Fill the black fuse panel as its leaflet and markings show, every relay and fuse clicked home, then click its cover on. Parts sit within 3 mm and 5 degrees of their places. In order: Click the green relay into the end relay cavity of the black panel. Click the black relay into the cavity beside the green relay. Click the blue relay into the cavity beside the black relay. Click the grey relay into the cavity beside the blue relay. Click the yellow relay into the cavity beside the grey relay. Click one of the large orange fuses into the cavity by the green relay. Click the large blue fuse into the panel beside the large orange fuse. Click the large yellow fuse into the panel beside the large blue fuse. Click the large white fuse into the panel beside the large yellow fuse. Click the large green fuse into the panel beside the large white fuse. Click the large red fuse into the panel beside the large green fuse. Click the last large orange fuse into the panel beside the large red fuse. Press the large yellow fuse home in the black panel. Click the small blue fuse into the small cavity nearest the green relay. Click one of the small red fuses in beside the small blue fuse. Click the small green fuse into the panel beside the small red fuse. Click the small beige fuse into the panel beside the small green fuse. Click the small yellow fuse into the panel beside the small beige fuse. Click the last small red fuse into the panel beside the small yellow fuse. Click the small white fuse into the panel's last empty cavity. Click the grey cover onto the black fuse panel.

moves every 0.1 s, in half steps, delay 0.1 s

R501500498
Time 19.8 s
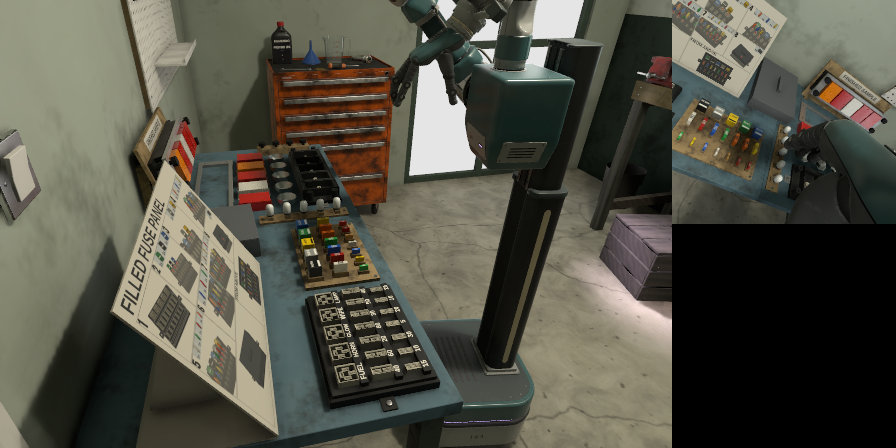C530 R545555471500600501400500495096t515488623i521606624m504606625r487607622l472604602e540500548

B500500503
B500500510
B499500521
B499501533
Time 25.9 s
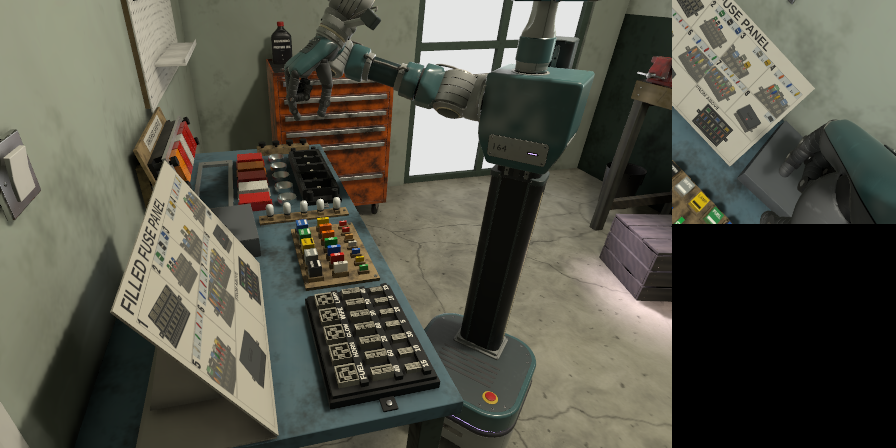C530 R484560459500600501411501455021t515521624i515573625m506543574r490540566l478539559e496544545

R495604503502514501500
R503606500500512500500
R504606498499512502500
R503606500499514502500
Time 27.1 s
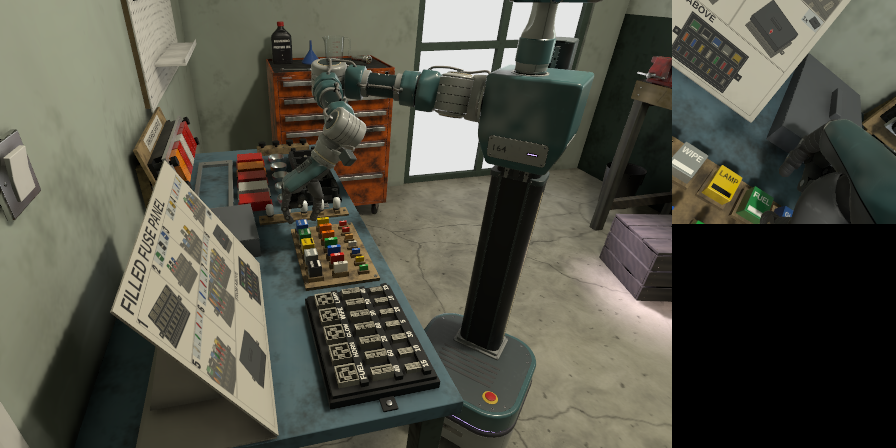C530 R480620459501600500403501477021t515521624i515573625m506543574r490540566l478539559e495560548

hold
hold
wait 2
R503496500
hold
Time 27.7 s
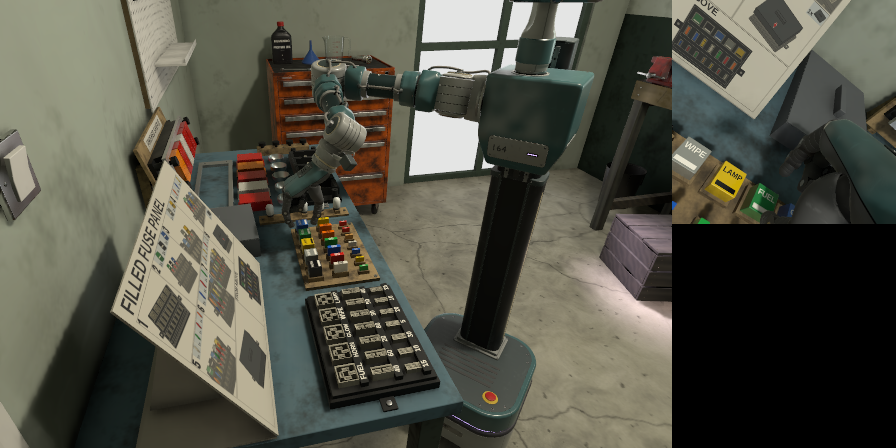C530 R480622460501600500403501476021t515521624i515573625m506543574r490540566l478539559e495560548

hold
R504500501
R507510501500500503500
R510520501500500506500
R510516501
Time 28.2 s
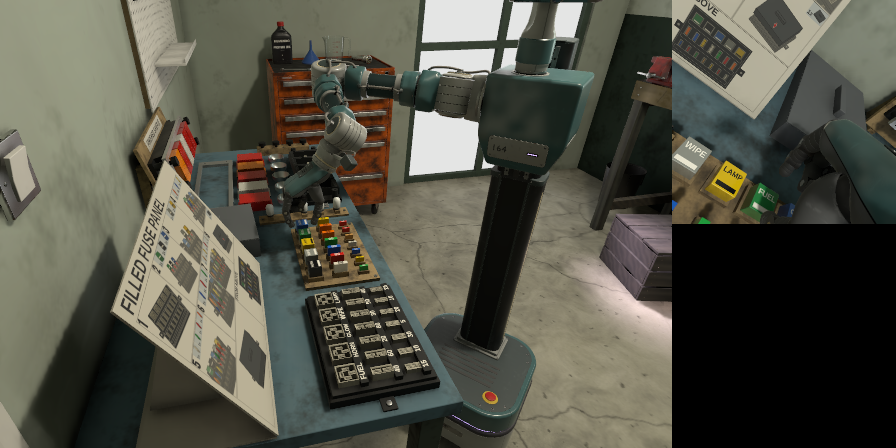C530 R481622460500600500403500477021t515521624i515573625m506543574r490540566l478539559e495560547

hold
hold
hold
R502508501
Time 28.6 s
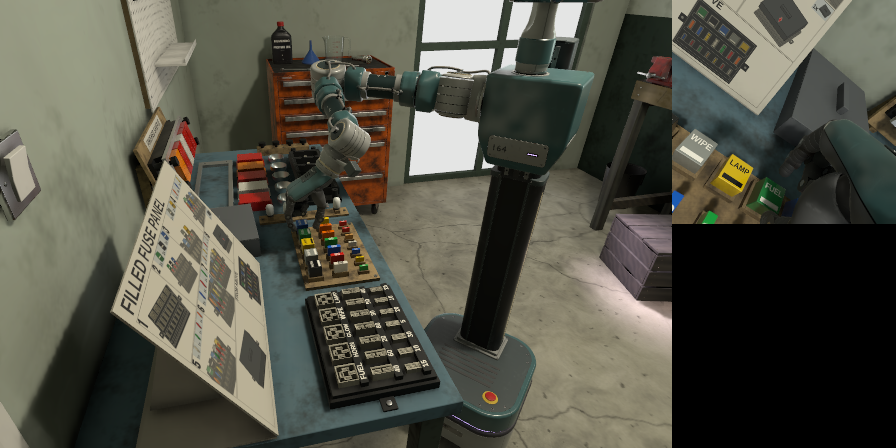C530 R481624460498600500403498476021t515521624i515573625m506543574r490540566l478539559e494561547

R500518500500502500500
R500522500
R502518501
R503510503
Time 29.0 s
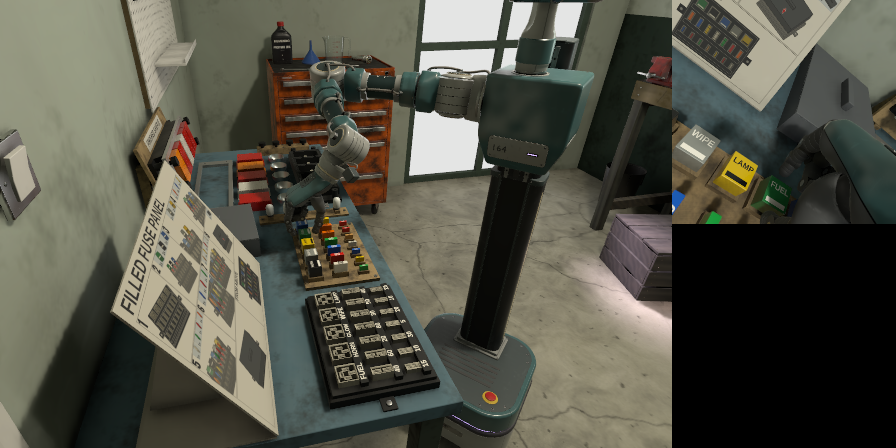C530 R481628460499600500403499477021t515521624i515573625m506543574r490540566l478539559e494562546

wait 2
Rt500502500i500498500
Rt500504500i500496500
Ri500496500
Rt500503500i500496500
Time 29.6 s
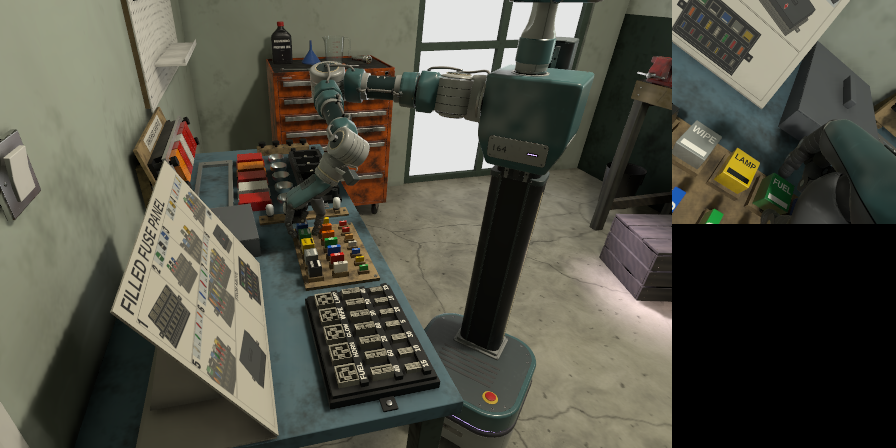C530 R481629460498600500403499477018t515524624i515570625m506543574r490540566l478539559e494562546

Rt500503500i500495500
hold
Rt500503500i500495500
Rt500499500i500499499
Rt500507499i501491498m500500499r500500499l500500499
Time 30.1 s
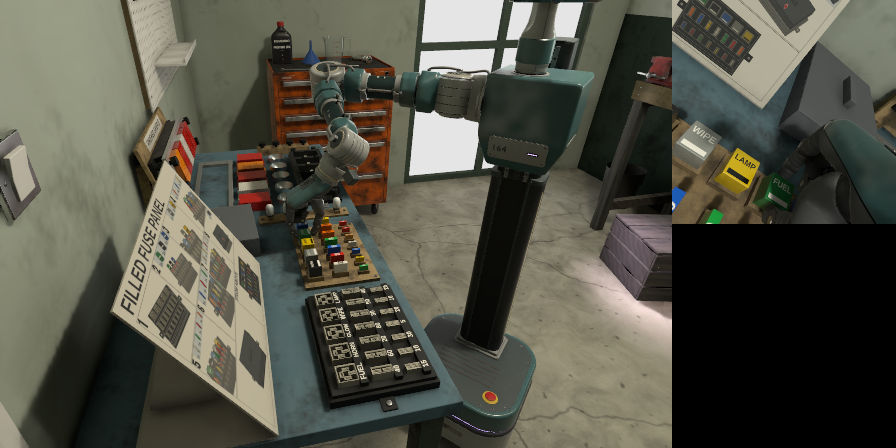C530 R481629460498600500403499477013t515526624i515566626m506543574r490540566l478539559e494562546

Rt501516496i502484495m500500497r500500497l500500497
R503496500t502521494i503481494l501500497
R503480500m500500497r500500497
R504460495t502521493i503480493m500500497r500500497l501501498
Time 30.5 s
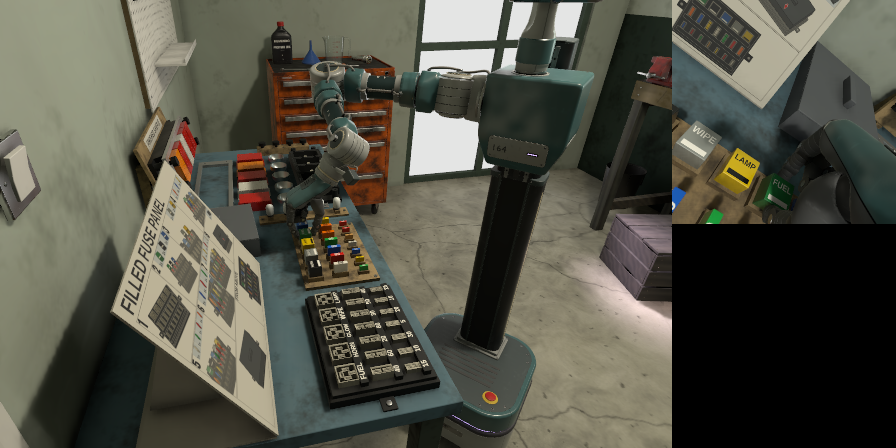C530 R481629460499600500403499477011t515527624i516564625m506543571r490540564l478540557e494562546

R509446484m500500497l501501498
R513444464m500500497r500500497l500500498
R518462434m500500497r500500497l500500498e484474433
R523484411e483474405
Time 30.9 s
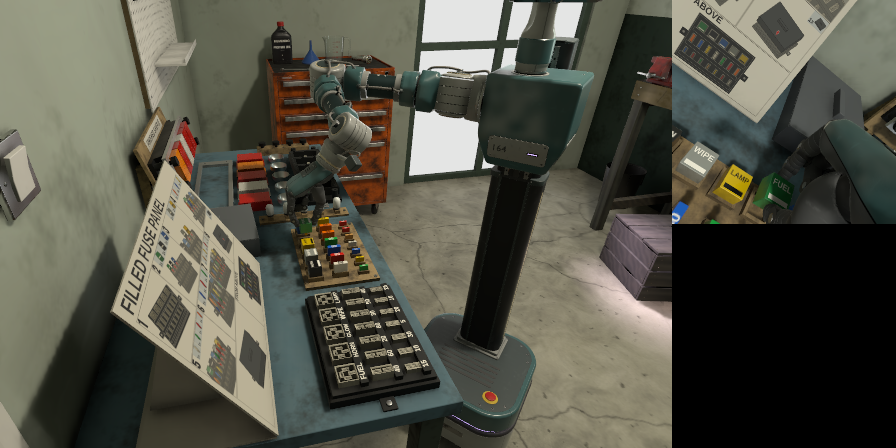C530 R482619456498600500403498477010t515528624i516564625m506543568r490540561l479540555e494560543

R526496401m500500497r500501497l500501498e486482397
R526498401e493490398
R528496402e502492395
R528496402m500501499r500501499l500501499e509492396
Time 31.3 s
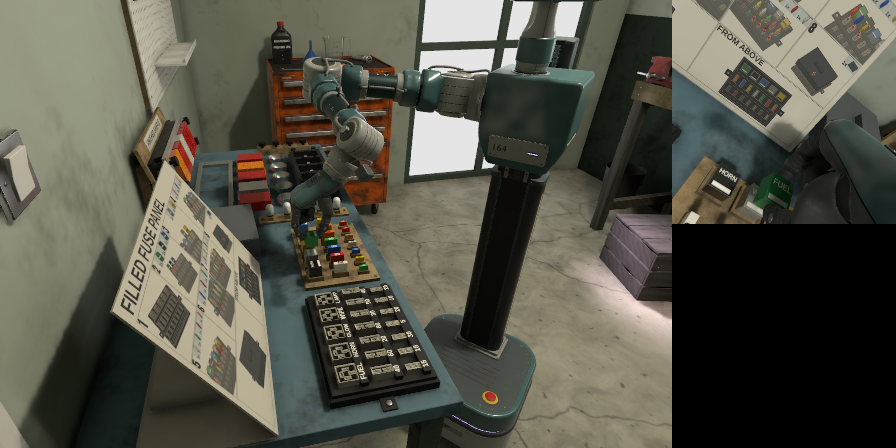C530 R487617436499600501403499477010t515528624i515564625m506543564r490541557l478541552e491555521

R528498402
R526498401
R526498401m500501499r499502499
R526496401
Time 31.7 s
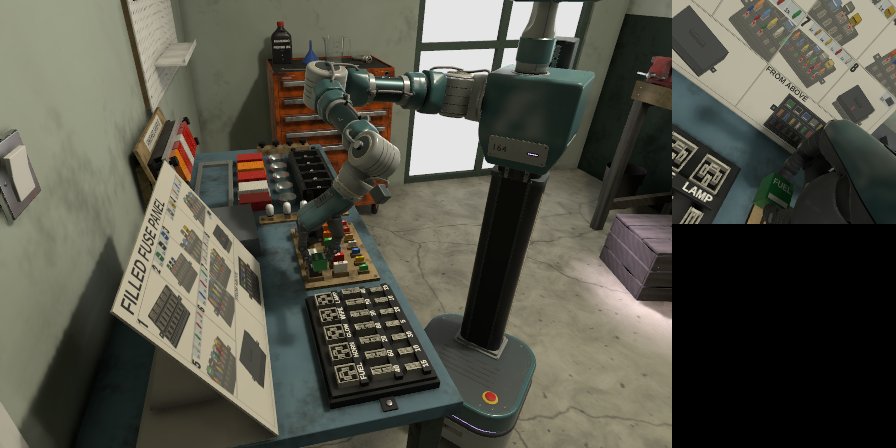C530 R492617414499600501403499477011t515528624i515564625m506544563r490541557l478542551e494554499

R526496401e539502407
R526496401e546500408
R528496402
R526498403
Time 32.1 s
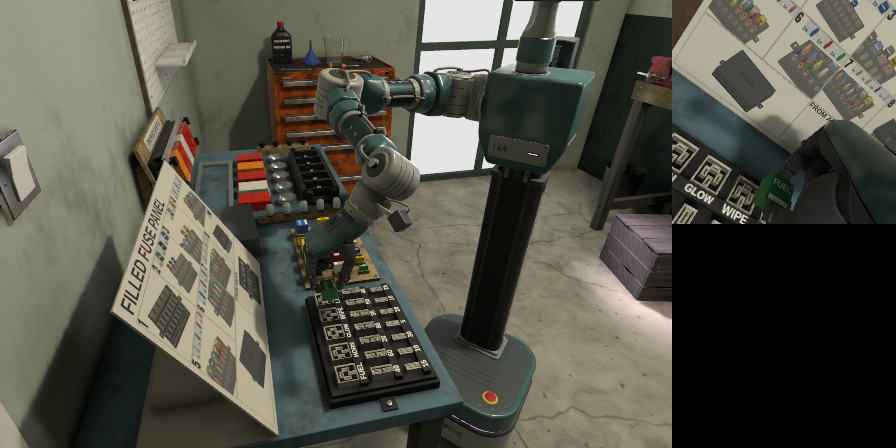C530 R497617393499600501403500477011t515528624i515564625m506545563r490543556l478542551e502555478

R525498402
R525498405
R524500415
R520504429497500503500
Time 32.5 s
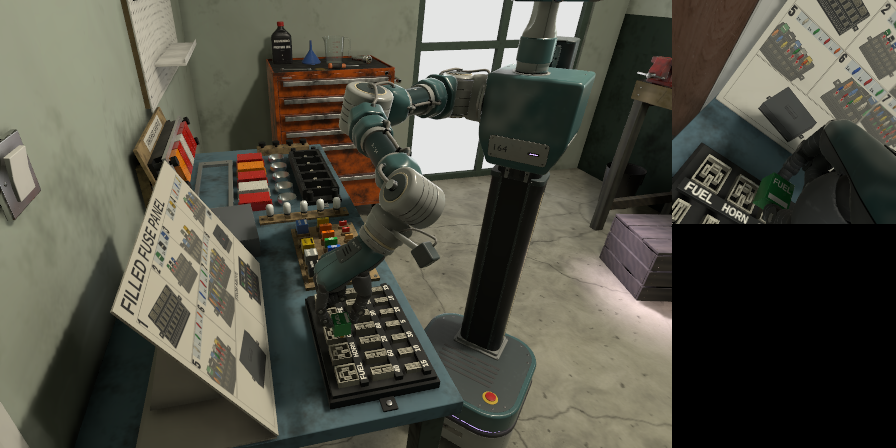C530 R503617371500600501403500477011t515528624i515564625m506545563r490543556l478542551e517558460

R513514452
R507520474
R502514491
hold
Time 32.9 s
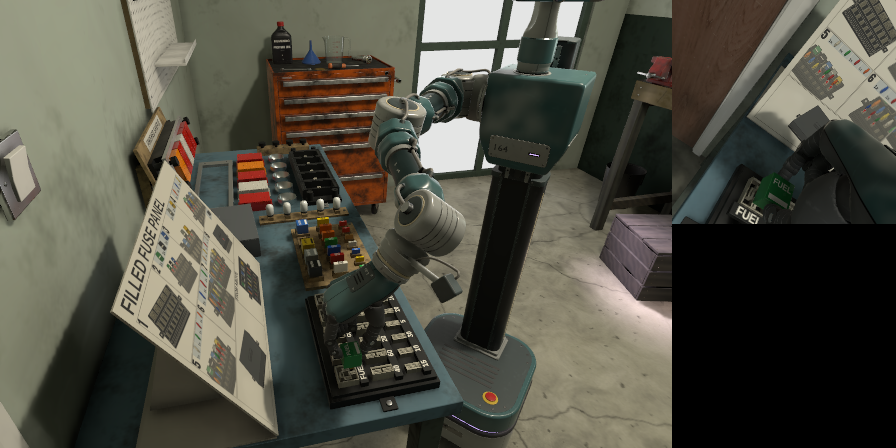C530 R506620360499600501403499477011t515528624i515564625m506545563r490543556l478542551e529563449

hold
hold
R497506503498498499500
R493510502497498497500
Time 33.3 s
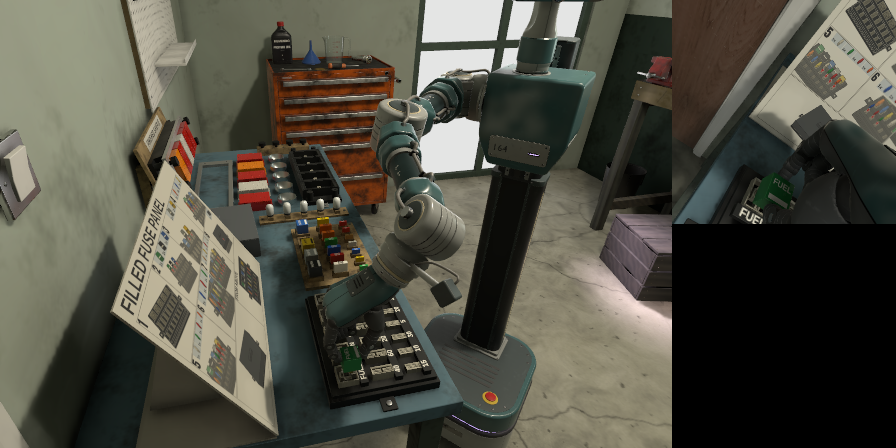C530 R505621360499600500403499477011t515528624i515564625m506545563r490543556l478542551e530563449

R495508503
hold
hold
hold
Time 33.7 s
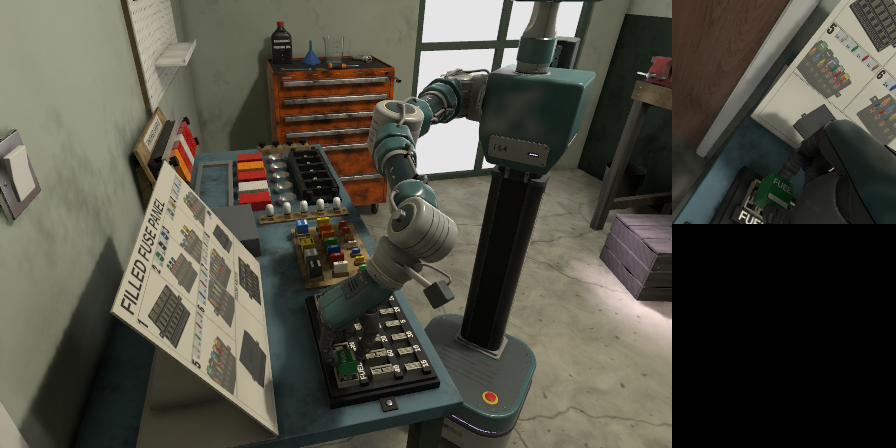C530 R504623360500600499403500477011t515528624i515564625m506545563r490543556l478542551e528564450

hold
hold
R503500503
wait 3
R503500503
R503502503
R503506503
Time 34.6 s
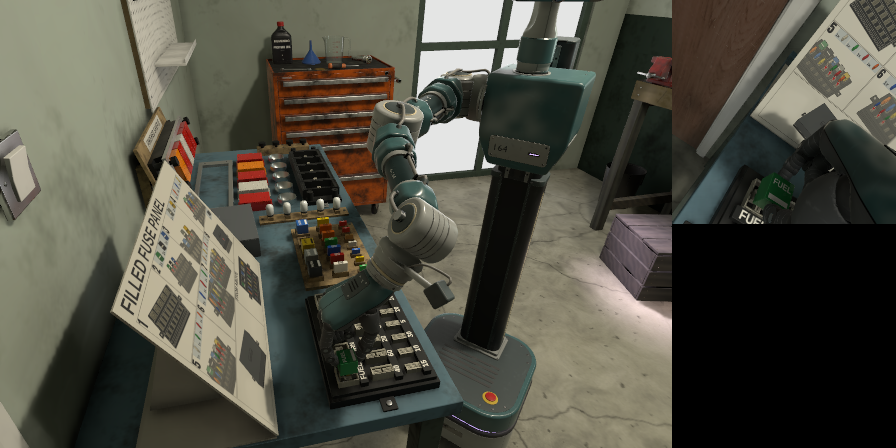C530 R504623360500600499403500477011t515528624i515564625m506545563r490543556l478542551e528564450

R504510501
R503514500
R504518501
R505528504
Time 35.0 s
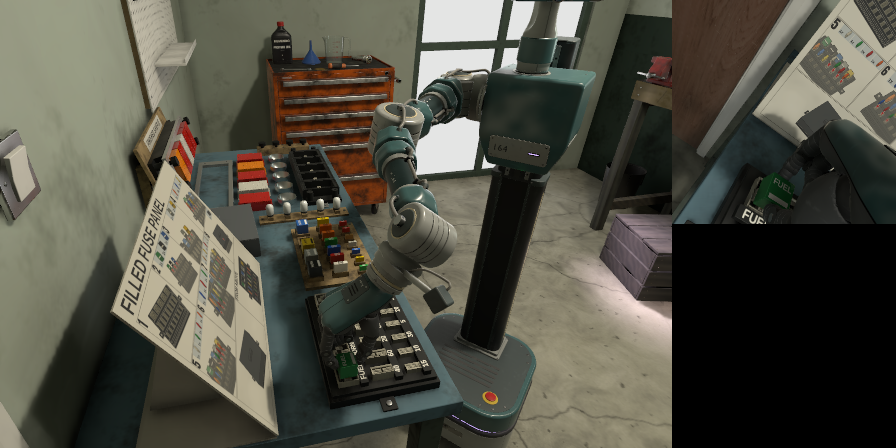C530 R504625360500600499403500477011t515528624i515564625m506545563r490543556l478542551e528565450

R503536505e505516494
R503534505e504512495
R503524503
R503504503
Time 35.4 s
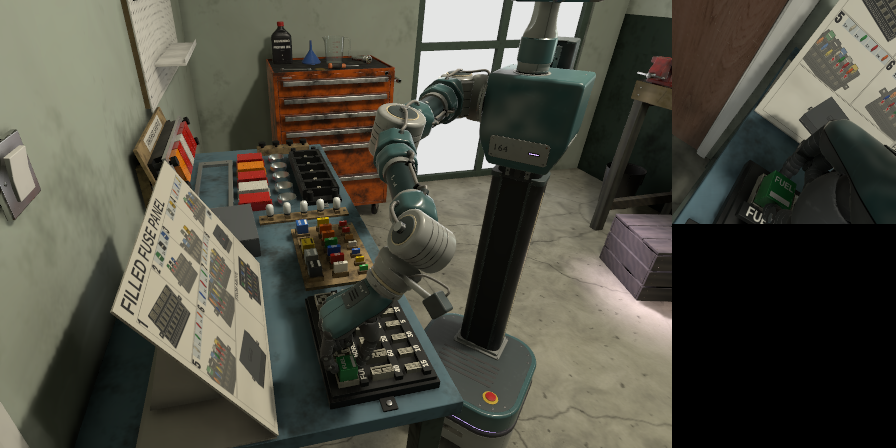C530 R504628360499600498403499477011t516529623i515564625m506545563r490543556l478542551e529566450

R503490500
R503488500
hold
R503490503500500500500
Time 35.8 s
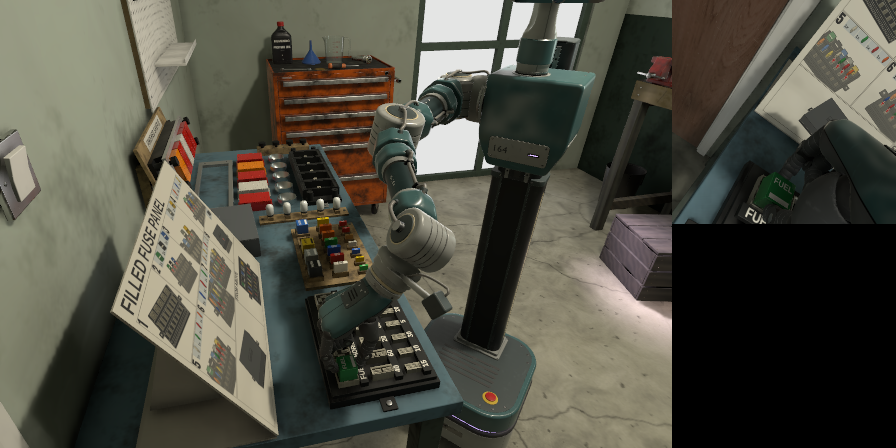C530 R504627360500600500403500477012t515528624i515564625m506545563r490543556l478542551e529566450

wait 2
R503494503t501516496i502485495
R503498503t501505499i501495499
Rt500499500i500501500
Rt500499500i500501500
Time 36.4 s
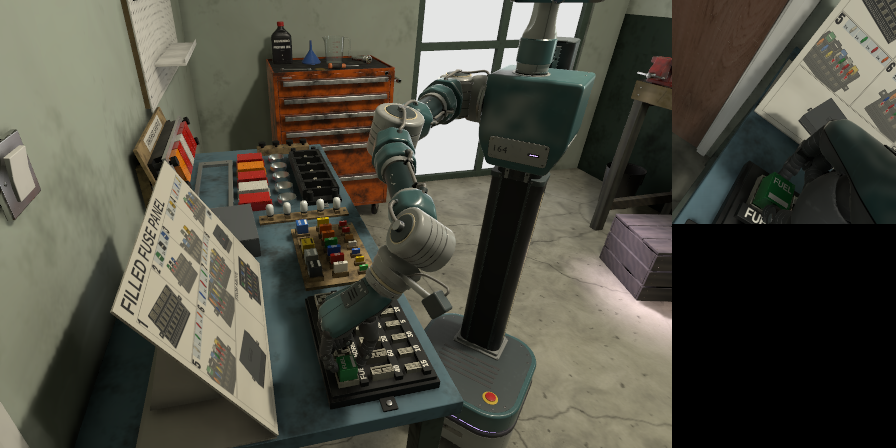C530 R504627360500600499403500477013t516527624i515565625m506545563r490543556l478542551e528565450

Rt500499500i500502500
R504500501t500498500i500502500
Rt500495500i500505500m500499502r500499501l500499501
Ri500505500m500499506r500499502l500500503
Rm500498507r500498506l500499504
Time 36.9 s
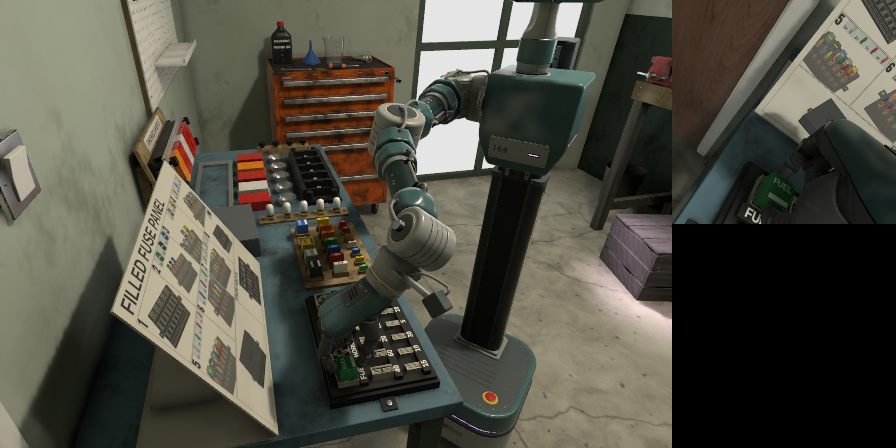C530 R504627360500600500403500477017t515524624i515568625m506545563r490543556l478542551e529566450

R503496503i500502500m500499507r500499504l501498506
R503480503m500500506r500499507
R501464508l501500502
R498462530r500499503l500500502
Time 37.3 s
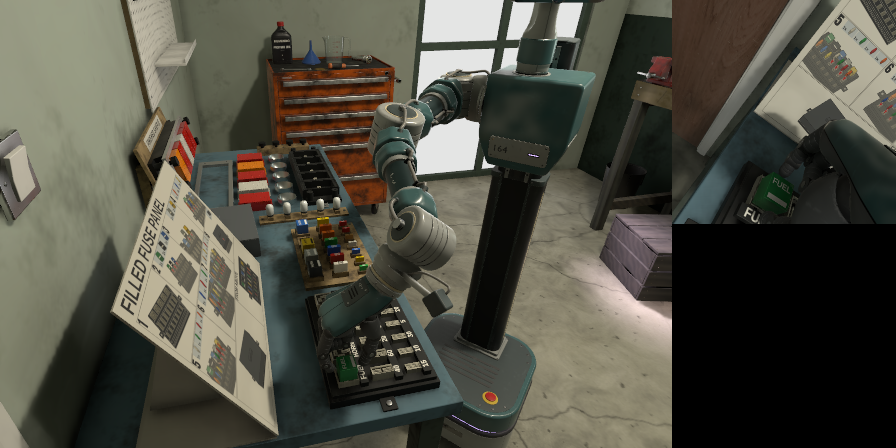C530 R504625360500600500403500477022t515521624i515572625m506543571r490541562l478540557e529565450

R491470553m500500501r500500502
R482482578e426472566
R480494592
R482500599l501499501
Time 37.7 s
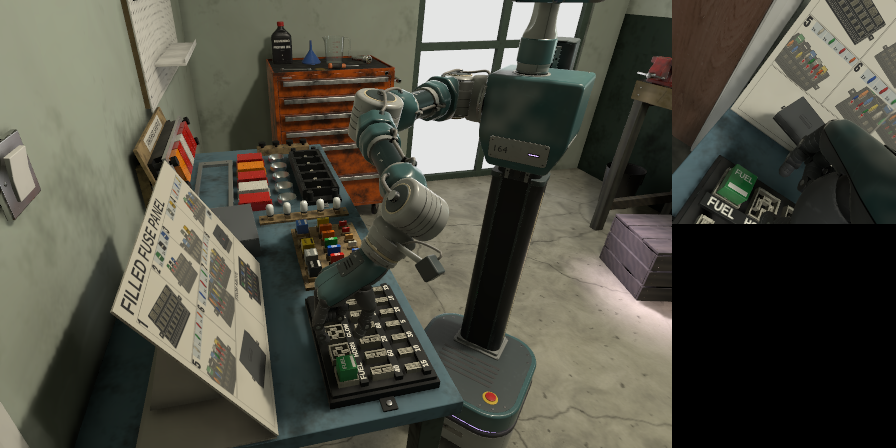C530 R502619370500600499403499477022t515521624i515573625m506543574r490540566l478540559e517559460

R482500599503500500500
R481500600
R481500600e452490585
R481500598e457492588
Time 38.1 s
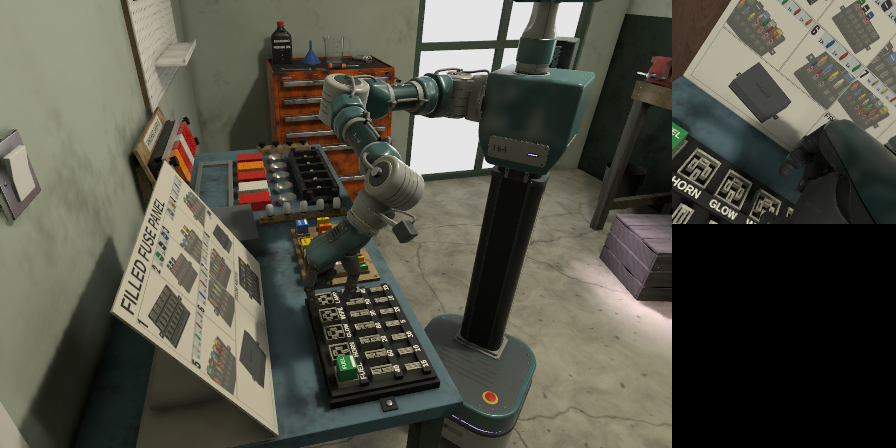C530 R497618391499600499403499476022t515521624i515573625m506543574r490540566l479539560e502556478

R481500598e464494586
R481502598
R482502596
R484506585
